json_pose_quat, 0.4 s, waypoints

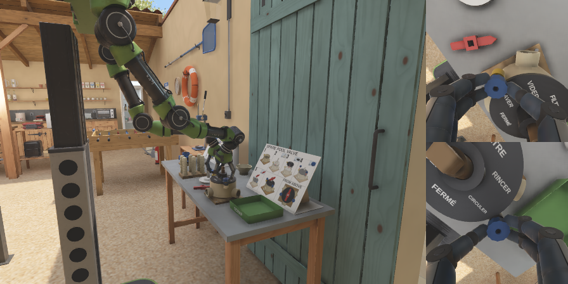R 574 -86 934, 7 -6 -100, 81 -58 9, 21, tips 0 -20 144, 12 18 146, -12 18 146. L 578 74 936, -8 5 -100, 83 -56 -9, 21, tips 0 20 145, 12 -18 146, -12 -18 146. Base. Camera 50 -1155 1329, 39 91 -17, 92 -39 -1
{"right": {"position": [0.574, -0.086, 0.934], "rotation": [0.041, 0.890, 0.454, 0.019], "gripper": 0.021, "thumb": [0.000, -0.020, 0.144], "index": [0.012, 0.018, 0.146], "middle": [-0.012, 0.018, 0.146]}, "left": {"position": [0.578, 0.074, 0.936], "rotation": [0.039, -0.882, -0.469, 0.025], "gripper": 0.021, "thumb": [0.000, 0.020, 0.145], "index": [0.012, -0.018, 0.146], "middle": [-0.012, -0.018, 0.146]}, "base": [0.000, 0.000, 0.000]}

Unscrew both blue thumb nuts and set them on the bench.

{"right": {"position": [0.565, -0.099, 0.954], "rotation": [0.041, 0.912, 0.408, 0.016], "gripper": 0.007, "thumb": [0.000, -0.001, 0.136], "index": [0.012, 0.002, 0.141], "middle": [-0.012, 0.003, 0.141]}, "left": {"position": [0.572, 0.092, 0.957], "gripper": 0.006, "thumb": [0.000, -0.002, 0.136], "index": [0.012, -0.003, 0.140], "middle": [-0.012, -0.002, 0.140]}}
